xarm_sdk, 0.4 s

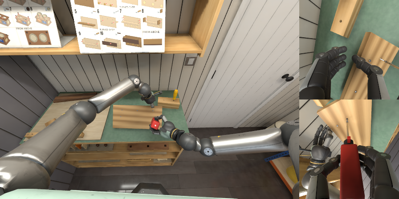R 490 -19 1052, 66 62 -42, -70 29 -66, 35, tips 0 -26 144, 23 28 146, 0 27 146, -23 25 146. L 690 5 1011, 38 -20 -90, -91 -26 -32, 13, tips 0 16 145, 23 -15 146, 0 -15 146, -23 -15 146. Base. Head 2 47. Camera 133 2 1643, 68 3 -73, 4 -100 0
right.set_servo_cartesian([489.9, -18.8, 1051.8, -122.8, 38.4, -68.4])
right.set_gripper_position(237)
right.move_thumb(0.0, -26.1, 143.6)
right.move_index(23.0, 28.4, 145.6)
right.move_middle(0.0, 26.8, 146.3)
right.move_ring(-23.0, 25.3, 146.3)
left.set_servo_cartesian([690.4, 5.4, 1011.0, -160.3, -16.3, -80.1])
left.set_gripper_position(88)
left.move_thumb(0.0, 16.0, 144.6)
left.move_index(23.0, -14.6, 146.4)
left.move_middle(0.0, -14.8, 146.2)
left.move_ring(-23.0, -14.8, 146.5)
base.move(0.0, 0.0, 0.0)
head.move(2.3, 47.0)

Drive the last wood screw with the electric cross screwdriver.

right.set_servo_cartesian([495.3, -19.5, 1046.3, -123.2, 38.4, -69.1])
right.set_gripper_position(138)
right.move_thumb(0.0, 12.0, 123.5)
right.move_index(23.0, 4.6, 137.2)
right.move_middle(0.0, 2.1, 137.8)
right.move_ring(-23.0, 1.6, 138.2)
left.set_servo_cartesian([686.5, 4.9, 1005.8, -160.6, -16.0, -80.3])
left.set_gripper_position(189)
left.move_thumb(0.0, 30.2, 147.6)
left.move_index(23.0, -14.6, 146.2)
left.move_middle(0.0, -15.1, 146.3)
left.move_ring(-23.0, -14.6, 146.3)
head.move(2.2, 47.0)
